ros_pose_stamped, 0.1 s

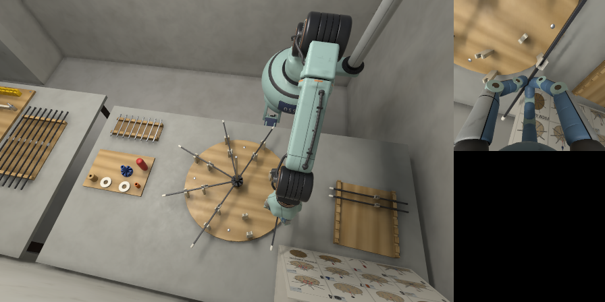R 566 -32 122, 0 0 -100, 9 100 0, 1, tips 0 -12 146, 5 4 145, -6 4 145. Base. Camera 795 -116 929, -46 -14 -88, -19 98 -5
pose: {position: {x: 0.5662, y: -0.0317, z: 0.1215}, orientation: {x: 0.044, y: 0.999, z: 0.002, w: 0.001}}
gripper: {position: 0.0008}
thumb: {thumb_x: 0.0000, thumb_y: -0.0116, thumb_z: 0.1461}
index: {index_x: 0.0051, index_y: 0.0040, index_z: 0.1455}
middle: {middle_x: -0.0059, middle_y: 0.0040, middle_z: 0.1448}
base: {forward: 0.0000, left: 0.0000, turn_left: 0.000}

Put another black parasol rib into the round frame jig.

pose: {position: {x: 0.5929, y: -0.0800, z: 0.1245}, orientation: {x: -0.087, y: 0.996, z: 0.000, w: 0.004}}
gripper: {position: 0.0045}
thumb: {thumb_x: 0.0000, thumb_y: 0.0038, thumb_z: 0.1376}
index: {index_x: -0.0128, index_y: -0.0070, index_z: 0.1325}
middle: {middle_x: 0.0108, middle_y: -0.0067, middle_z: 0.1329}
base: {forward: 0.0000, left: -0.0001, turn_left: 0.000}
